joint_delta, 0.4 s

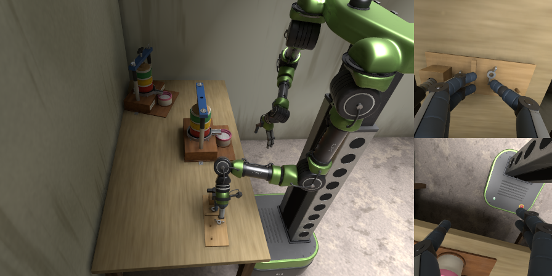R joints -71 -53 126 -26 -103 -40, 120 -251 74, 0 0 -100, -38 93 0, 115, tips 0 -67 145, 12 65 147, -12 65 147. L joints -13 -4 96 -40 -100 -82, 430 209 69, 1 0 -100, 1 100 0, 23, tips 0 21 146, 12 -19 147, -12 -19 146. Torso joints 649. Base. Camera 612 874 1135, -11 -73 -68, -99 10 6

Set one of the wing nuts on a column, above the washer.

R500500500500500500501t500500500i500500500m500500500 L534497524496489479501t500501500i500500500m500500500 B500500500
